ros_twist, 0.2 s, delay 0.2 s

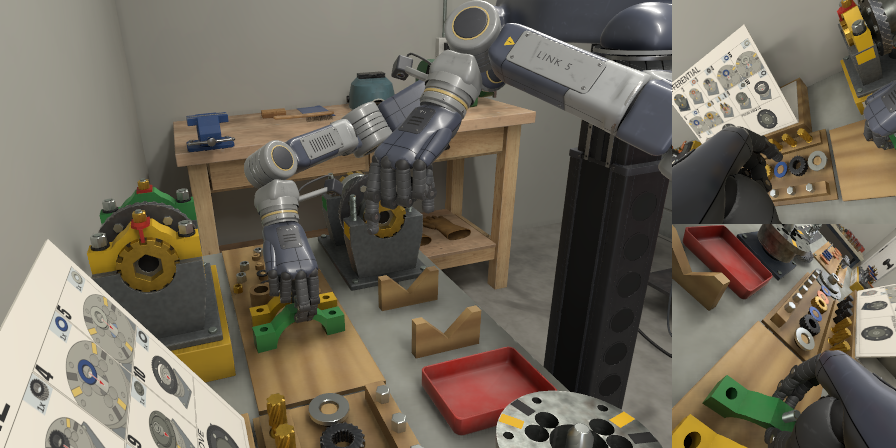R 588 119 56, 7 0 -100, -7 100 -1, 22, tips 15 28 124, 23 64 126, 6 65 125, -10 40 58, -21 39 53. L 469 251 249, 0 0 -100, -93 -37 0, 57, tips 15 3 124, 15 -96 126, 6 -43 74, -10 -40 66, -21 -39 60. Base. Camera 720 835 505, -25 -89 -39, -96 29 -5

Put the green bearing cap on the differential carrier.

right_twist: {linear: {x: 0.000, y: 0.000, z: 0.023}, angular: {x: 0.02, y: -0.01, z: 0.00}}
right_gripper: {position: 0.007}
right_thumb: {thumb_x: 0.000, thumb_y: 0.000, thumb_z: 0.000}
right_index: {index_x: 0.000, index_y: 0.000, index_z: 0.000}
right_middle: {middle_x: 0.000, middle_y: 0.000, middle_z: 0.000}
right_ring: {ring_x: -0.005, ring_y: 0.003, ring_z: -0.002}
right_little: {little_x: -0.002, little_y: 0.005, little_z: -0.004}
left_twist: {linear: {x: 0.000, y: 0.000, z: 0.000}, angular: {x: 0.00, y: 0.00, z: 0.00}}
left_gripper: {position: 0.057}
left_thumb: {thumb_x: 0.000, thumb_y: 0.000, thumb_z: 0.000}
left_index: {index_x: 0.000, index_y: 0.000, index_z: 0.000}
left_middle: {middle_x: 0.000, middle_y: 0.000, middle_z: 0.000}
left_ring: {ring_x: 0.000, ring_y: 0.000, ring_z: 0.000}
left_little: {little_x: 0.000, little_y: 0.000, little_z: 0.000}
cmd_vel: {linear: {x: 0.000, y: 0.000}, angular: {z: 0.00}}
